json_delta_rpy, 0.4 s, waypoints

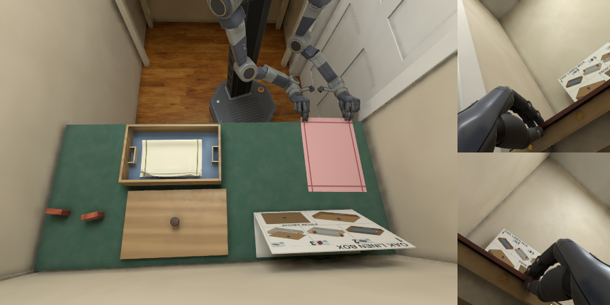R 473 74 806, 92 -25 -31, 30 -9 95, 0, tips 15 39 125, 24 51 126, 7 53 126, -10 40 64, -21 39 58. L 536 277 807, 91 -28 -31, -30 9 -95, 0, tips 15 -40 125, 24 -53 126, 6 -53 126, -10 -41 66, -21 -39 60. Base. Camera 808 -480 1735, -29 15 -94, 33 94 5

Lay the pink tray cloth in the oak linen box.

{"right": {"position": {"x": 10.9, "y": -2.0, "z": 23.2}, "rotation": {"roll": 1.3, "pitch": 3.9, "yaw": -0.1}, "thumb": {"thumb_x": 0.0, "thumb_y": 9.2, "thumb_z": -2.8}, "index": {"index_x": -1.2, "index_y": -4.6, "index_z": -1.6}, "middle": {"middle_x": -0.6, "middle_y": -5.9, "middle_z": -2.9}, "ring": {"ring_x": 0.0, "ring_y": -0.1, "ring_z": -4.2}, "little": {"little_x": -0.1, "little_y": 0.0, "little_z": -2.7}}, "left": {"position": {"x": 10.5, "y": -3.1, "z": 23.1}, "rotation": {"roll": 1.1, "pitch": 3.8, "yaw": 0.1}, "thumb": {"thumb_x": 0.0, "thumb_y": -9.6, "thumb_z": -2.4}, "index": {"index_x": -0.9, "index_y": 7.6, "index_z": -2.0}, "middle": {"middle_x": -0.3, "middle_y": 6.3, "middle_z": -1.6}, "ring": {"ring_x": 0.0, "ring_y": 0.0, "ring_z": -1.4}, "little": {"little_x": 0.7, "little_y": 0.0, "little_z": -0.5}}}
